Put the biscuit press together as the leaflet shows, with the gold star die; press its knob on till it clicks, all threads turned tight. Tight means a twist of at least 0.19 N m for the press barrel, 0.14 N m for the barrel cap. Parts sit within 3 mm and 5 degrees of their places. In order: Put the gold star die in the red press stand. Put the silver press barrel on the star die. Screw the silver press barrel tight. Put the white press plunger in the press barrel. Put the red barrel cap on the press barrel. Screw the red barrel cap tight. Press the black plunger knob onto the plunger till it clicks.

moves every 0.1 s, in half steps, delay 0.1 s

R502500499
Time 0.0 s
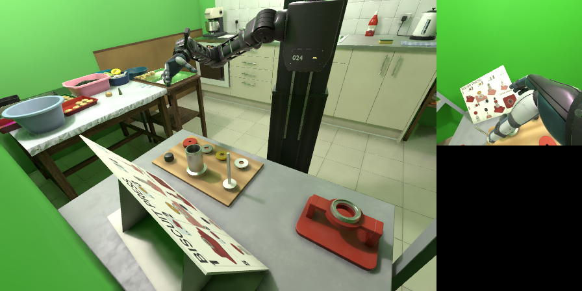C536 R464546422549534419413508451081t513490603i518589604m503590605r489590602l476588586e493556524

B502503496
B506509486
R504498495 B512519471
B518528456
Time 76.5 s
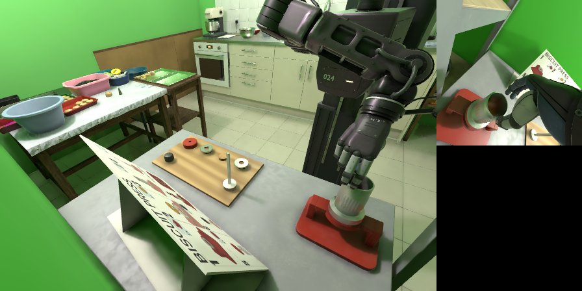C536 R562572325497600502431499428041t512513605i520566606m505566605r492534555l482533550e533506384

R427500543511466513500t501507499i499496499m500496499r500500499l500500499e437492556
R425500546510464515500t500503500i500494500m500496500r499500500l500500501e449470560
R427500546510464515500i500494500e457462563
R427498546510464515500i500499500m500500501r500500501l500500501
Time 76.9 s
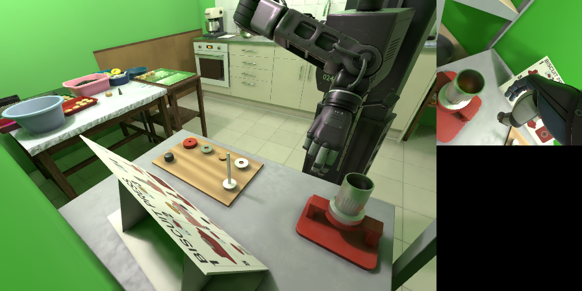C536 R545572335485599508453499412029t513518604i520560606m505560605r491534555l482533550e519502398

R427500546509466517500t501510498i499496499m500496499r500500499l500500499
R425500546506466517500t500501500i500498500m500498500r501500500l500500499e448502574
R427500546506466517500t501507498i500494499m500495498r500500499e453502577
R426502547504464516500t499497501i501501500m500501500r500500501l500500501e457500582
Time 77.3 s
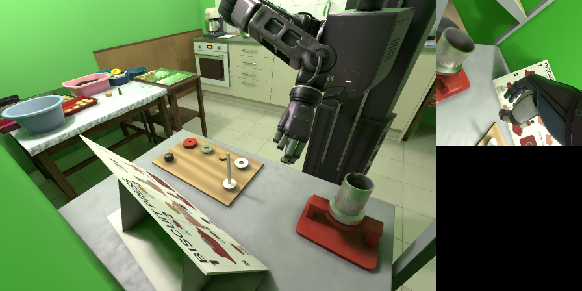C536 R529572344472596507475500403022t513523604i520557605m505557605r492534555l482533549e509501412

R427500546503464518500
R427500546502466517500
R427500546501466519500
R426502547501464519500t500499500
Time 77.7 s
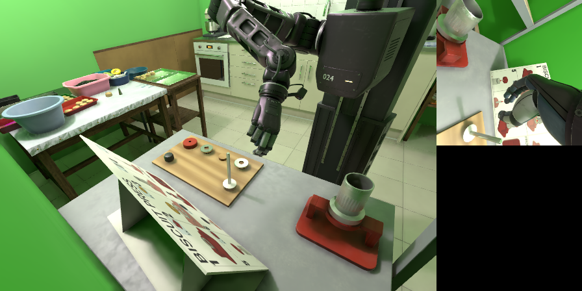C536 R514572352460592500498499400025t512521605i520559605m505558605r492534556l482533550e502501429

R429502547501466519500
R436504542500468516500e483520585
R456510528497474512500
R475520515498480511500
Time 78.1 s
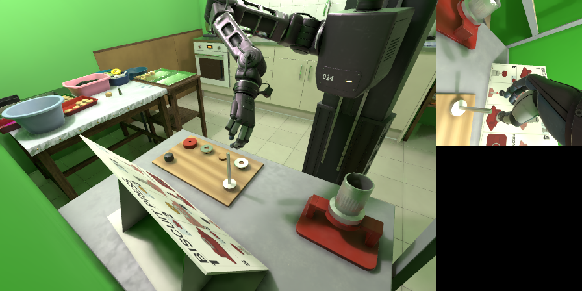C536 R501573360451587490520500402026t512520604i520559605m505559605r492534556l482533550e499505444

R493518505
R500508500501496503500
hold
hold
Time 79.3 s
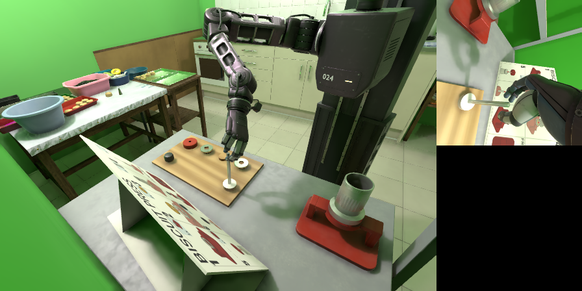C536 R500586361451586487525500403026t512520604i520559605m505559605r492534556l482533550e496516445

hold
hold
Rt500505500i500496500m500496500
hold
Rt500505500i500496500m500496500
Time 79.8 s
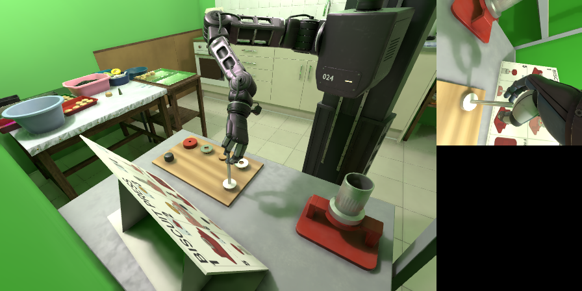C536 R500587361450586487525500403023t512522605i520557605m505557605r492534556l482533550e496516445

Rt500504500i500496500m500496500
Rt500504500i500496500m500496500
Rt500504500i500496500m500496500
Rt500504500i500496500m500496500
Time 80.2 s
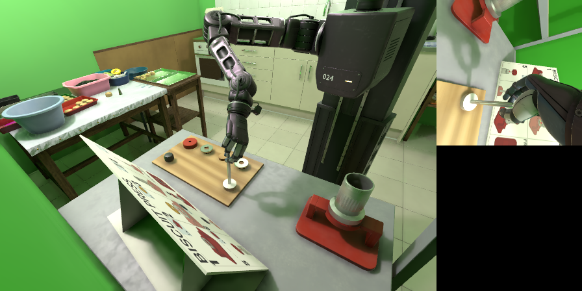C536 R500587361450586487525500403014t513526605i520553605m505552605r492534556l482533550e496516445

Rt500505500i500496500m500496500
Rt500505500i500496500m500496500
Rt500505500i500495500m500495500
Rt500502499i499499500m500499500
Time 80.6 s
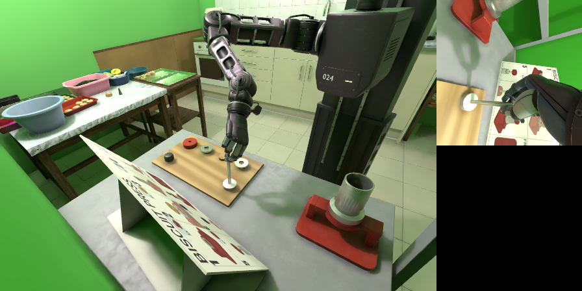C536 R500587361450586487525500403006t513530605i521549605m505548605r492534556l482533550e496516445

Rt501507497i499498498m500498498r500500498l501500498
Ri499498499
Rt501509498i499496499m500496499r500500497
Rt500507498m500496499l500500498
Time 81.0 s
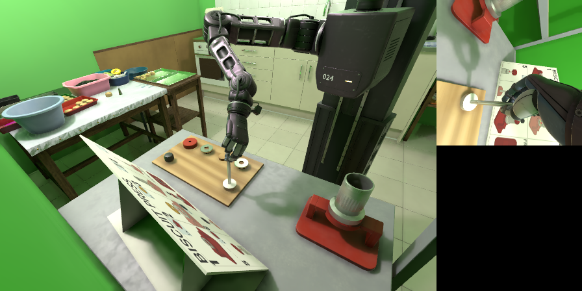C536 R500587361451586487525500403004t513532604i520549605m505548605r492534554l482533549e496516445

hold
Rr500500498l500500498
hold
hold
Rt501508498r500501498l500501499
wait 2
R502476497500496500500
R504450498500492500500
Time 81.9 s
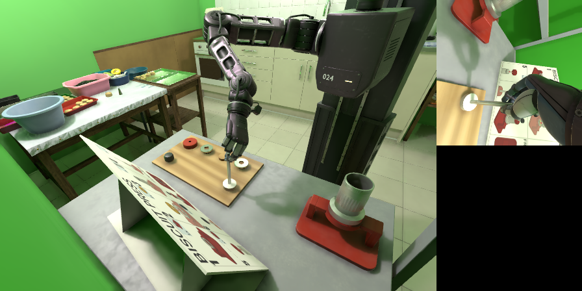C536 R500586361451586487525500403004t513531605i520548606m505547605r492535550l482534546e496516445

R513418494500486500500e513438517
R525402489501482498500e522422510
R544396477501478498500e524426498
R561404466501478498500e524436482
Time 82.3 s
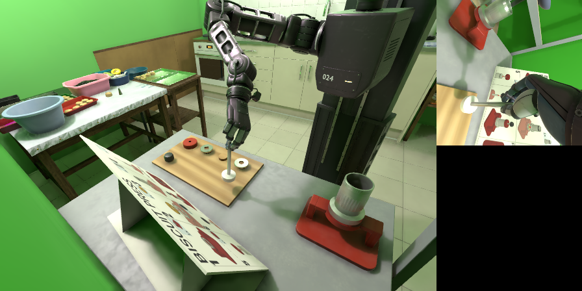C536 R502571359453586482535500406004t513532605i520548606m505547605r492535550l482534546e500502446

R578422457501478498500
R586436451502478497500
R596446447502478497500
R599450444502478497500
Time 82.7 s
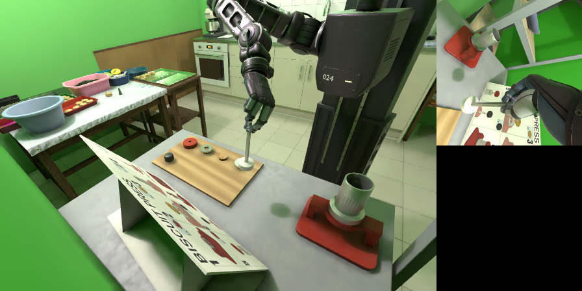C536 R515557352457587477547500412003t513532605i520548606m505547605r492535550l482534546e504494441

R599454444501480498500
R597454445502480497500e540462435
R598456446500480496500e543466437
R598454446500480496500
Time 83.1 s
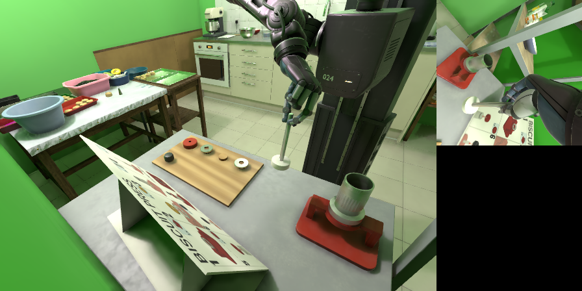C536 R536547340463588472560500420003t513532605i520548606m505547605r492535550l482534546e513484425

R599454444501480498500
R597456445501480498500
R593472448502478497500
R583492453502478497500e530514436
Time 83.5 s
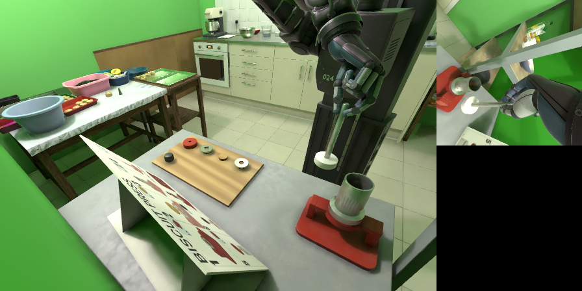C536 R556538329468589468570500429003t513532605i520548606m505547605r492535550l482534546e520483412

R556516468502482497500
R528532484499488497500
R508528498498492499500
hold
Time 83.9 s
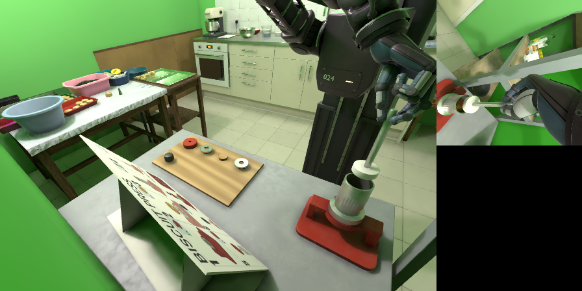C536 R565542323473590466578499437003t513532605i520548606m505547605r492535550l482534546e522487405

hold
hold
hold
hold
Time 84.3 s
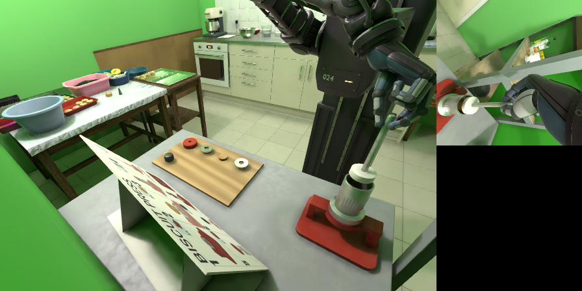C536 R565543324474590465578499438003t513532605i520548606m505547605r492535550l482534546e522487405

hold
hold
hold
R503508499
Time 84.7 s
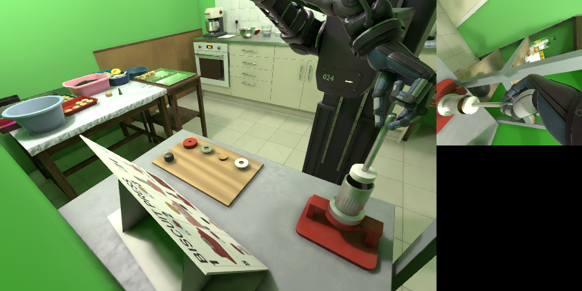C536 R565543324474590465578499438003t513532605i520548606m505547605r492535550l482534546e522487406

R503516499
R503520499
R502516501
R502514501
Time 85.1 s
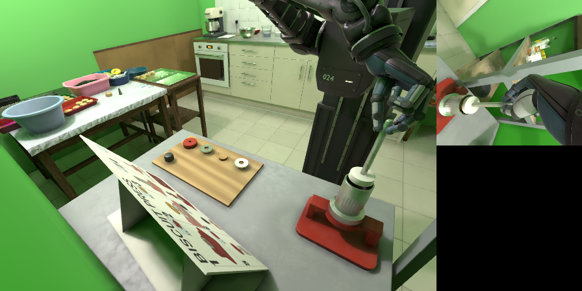C536 R565545323474590465578499438003t513532605i520548606m505547605r492535550l482534546e522488405

R502512501
R503508499
hold
hold
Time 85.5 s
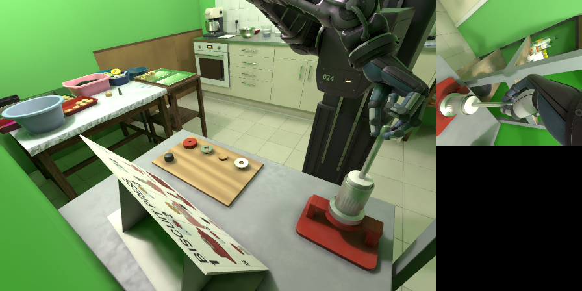C536 R565548323474590465578499438003t513532605i520548606m505547605r492535550l482534546e522488404

hold
R503522502
R502544501e504506489
R502564501e506514482
R500566500
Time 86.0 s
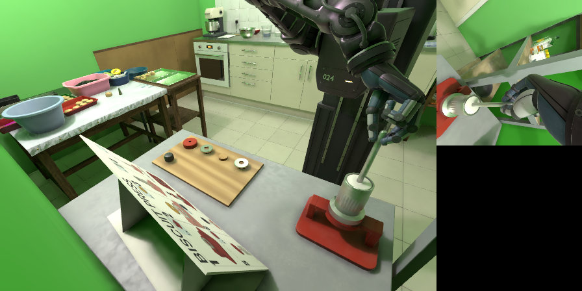C536 R565553324474590465578499438003t513532605i520548606m505547605r492535550l482534546e522490402

R502566501499500497500
R502556501
R502544501
R502530501t500505499i500497499
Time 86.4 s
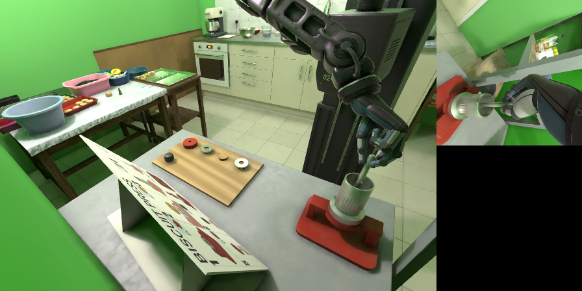C536 R565564324475590465578498438003t513532605i520548606m505547605r492535550l482534546e521495400

Rt500502500i500499500m500499500
Rt500499500i500501500m500501500
R502502501t500497500i500504500m500504500
Rt500495500i500506500m500505500
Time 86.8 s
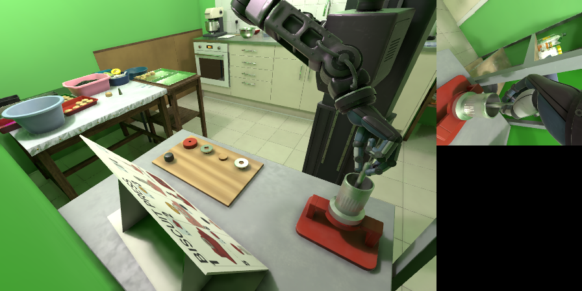C536 R565568324475590465578498438005t512531605i520548606m506548606r492535550l482534546e520499399

Rt500489499i499511499m500511499r500500502l500500501
Rt501492500i500507500m500508500r500498503l500500502
Ri500504500m500505500
Rt500499500r500499503l500500502
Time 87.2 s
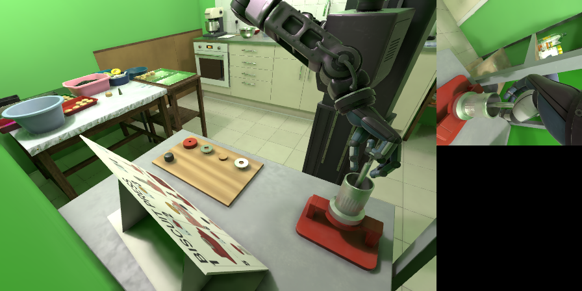C536 R565569324475590465578498438023t512522605i520558605m506557605r492534552l482534546e520499399

Rr500501503
Rr500500501l500500501
Rr500500501l500500501
hold
Rl501499501
Rl501499501
hold
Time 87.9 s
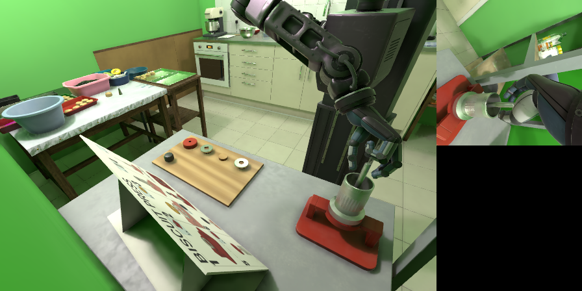C536 R565568324475590465578498438024t512521605i520558606m506558605r492533555l482533550e520499399

R503486499500502500500t500489500i500511500m500511500
R503466499500504500500t500477500i500522500m500522500e512468507
R492444509503510499500t500477500i500522500m500522500e512448523
R475436527504516498500e503442543
R452452546505518496500t500494499
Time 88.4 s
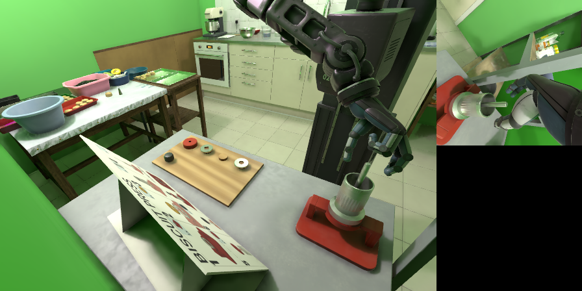C536 R564561325474591467575498434066t512500605i520579606m506579606r492533555l482533550e521491403

R432488565506518494500
R420520574508516493500
R416534576508516493500e448514578
R419536576508516493500e454516580
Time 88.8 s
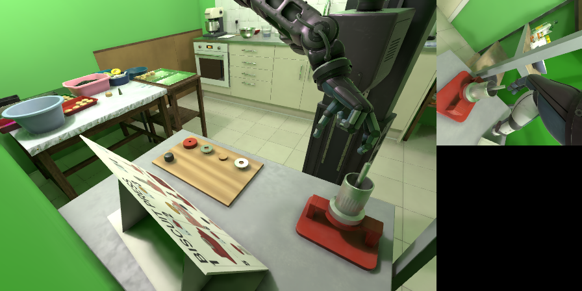C536 R553558335474593473568498427072t512497605i520582606m506582606r492533555l482533550e514490414

R421536577507516492500e458518584
R420536578507516492500
R418534577507516492500e463534592
R419534576508516493500e463546599
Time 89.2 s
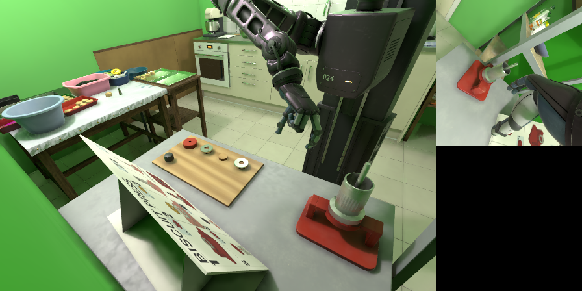C536 R536566351476595479560497420072t512497604i520582606m506582606r492533555l482533550e505494430

R419534576508516493500e467564601
R419536576507514492500e477564604
R419534576507514492500e485568605
R419536576507516492500
